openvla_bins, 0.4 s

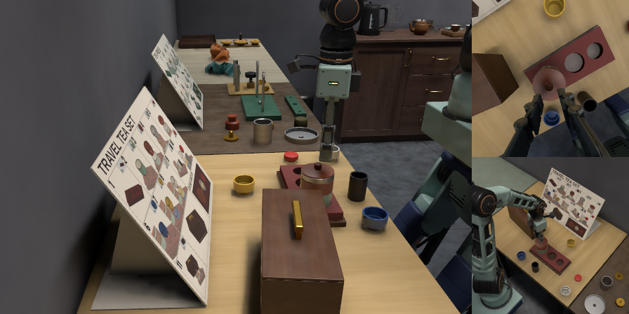R 192 -19 860, 0 90 43, 21 -42 88, 31. Base. Camera 518, 0 -90 -43

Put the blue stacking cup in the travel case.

171 142 118 129 81 106 130 128 128 128
